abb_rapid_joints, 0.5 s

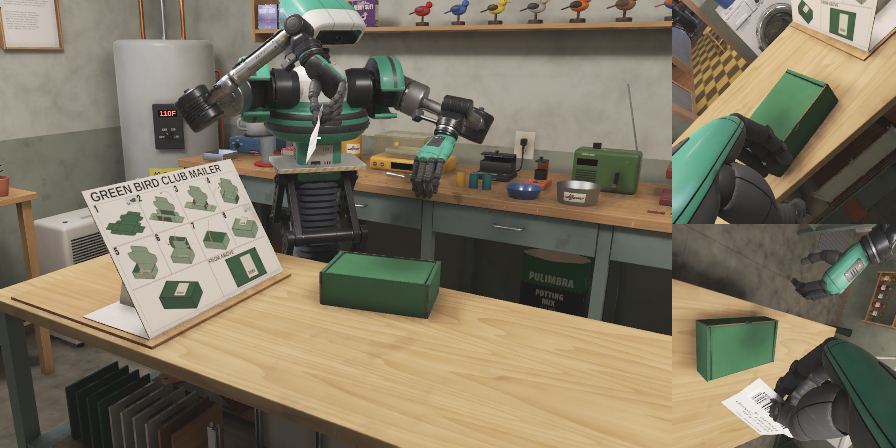R joints 82 35 -49 104 68 -96 -51, 525 -122 384, 61 -35 -71, 3 90 -43, 0, tips 15 42 124, 21 54 125, 3 52 125, -12 48 122, -28 50 109. L joints 59 49 -50 100 79 -69 -14, 517 145 201, 0 0 -100, -58 81 -1, 36, tips 15 -21 124, 21 -72 125, 4 -72 125, -12 -74 122, -27 -75 109. Torso joints 315. Base. Camera 1830 -426 522, -93 24 -28, 25 97 0
T_ROB_R: MoveAbsJ [82.1,35.0,-49.3,103.9,68.2,-96.4,-51.4], vmax, fine, tool0;
T_ROB_R: g_MoveTo 0.0;
T_ROB_R: Set_thumb [15.4,42.4,124.1];
T_ROB_R: Set_index [20.9,54.0,124.8];
T_ROB_R: Set_middle [3.4,51.9,125.2];
T_ROB_R: Set_ring [-12.3,47.6,122.0];
T_ROB_R: Set_little [-27.7,50.2,109.3];
T_ROB_L: MoveAbsJ [59.1,49.3,-50.0,100.0,79.4,-69.2,-14.5], vmax, fine, tool0;
T_ROB_L: g_MoveTo 36.0;
T_ROB_L: Set_thumb [14.8,-21.3,124.2];
T_ROB_L: Set_index [21.1,-72.4,125.1];
T_ROB_L: Set_middle [3.9,-72.1,124.9];
T_ROB_L: Set_ring [-12.3,-73.5,121.9];
T_ROB_L: Set_little [-27.4,-74.9,109.2];
Set_torso [315.0];
Set_base [0.0,0.0,0.0];

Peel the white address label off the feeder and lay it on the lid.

T_ROB_R: MoveAbsJ [82.0,35.0,-49.4,103.7,68.2,-96.4,-51.5], vmax, fine, tool0;
T_ROB_R: g_MoveTo 0.5;
T_ROB_R: Set_thumb [14.4,54.4,119.1];
T_ROB_R: Set_index [20.7,46.1,121.8];
T_ROB_R: Set_middle [4.0,47.0,122.9];
T_ROB_R: Set_little [-27.6,50.1,109.4];
T_ROB_L: MoveAbsJ [59.2,49.2,-50.0,99.7,79.5,-69.2,-14.6], vmax, fine, tool0;
T_ROB_L: g_MoveTo 36.5;
T_ROB_L: Set_thumb [14.9,-20.5,124.2];
T_ROB_L: Set_index [21.1,-72.7,124.9];
T_ROB_L: Set_middle [3.9,-71.9,125.1];
T_ROB_L: Set_little [-27.3,-74.8,109.3];
Set_base [49.7,84.3,-8.4];
